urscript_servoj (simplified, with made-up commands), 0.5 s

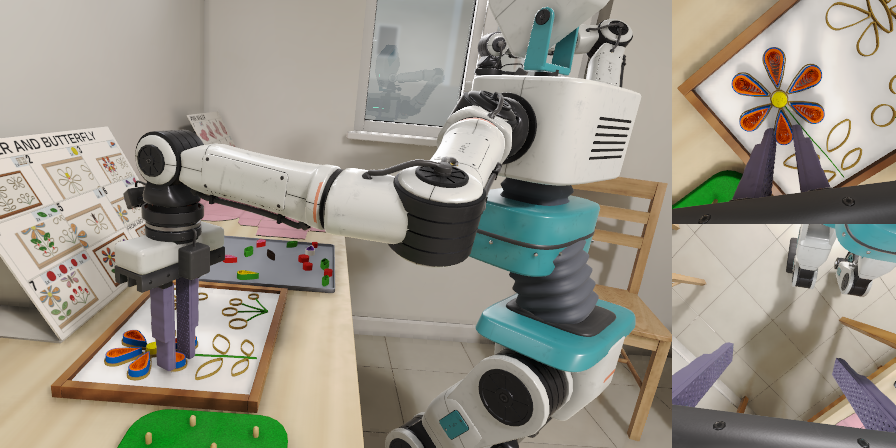R joints -16 138 44 123 -41 80 -125, 312 -203 273, 0 0 -100, 0 100 0, 128. L joints 117 123 -110 93 -104 94 -8, 173 669 29, 0 0 -100, 35 -94 0, 22. Torso joints 320. Base. Camera -318 856 370, 71 -65 -28, -65 -75 9
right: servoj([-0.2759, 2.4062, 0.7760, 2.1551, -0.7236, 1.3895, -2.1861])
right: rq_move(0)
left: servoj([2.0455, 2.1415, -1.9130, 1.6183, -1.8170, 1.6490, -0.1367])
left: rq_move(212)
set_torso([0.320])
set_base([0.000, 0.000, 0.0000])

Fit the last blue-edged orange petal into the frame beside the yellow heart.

right: servoj([-0.2753, 2.4052, 0.7760, 2.1549, -0.7233, 1.3905, -2.1865])
left: servoj([2.0452, 2.1435, -1.9160, 1.6207, -1.8180, 1.6453, -0.1356])
left: rq_move(196)
